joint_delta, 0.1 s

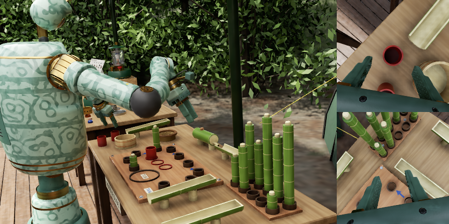R joints 52 66 -45 127 104 -140 -30, 428 -387 289, 30 -37 -88, -78 -62 0, 45. L joints 91 69 -124 97 66 -46 -100, 476 452 98, 39 11 -91, 28 -96 0, 76. Torso joints 374. Base. Camera -402 -1567 660, 51 83 -23, 84 -54 -8

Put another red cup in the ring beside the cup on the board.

L492493500490496508501500
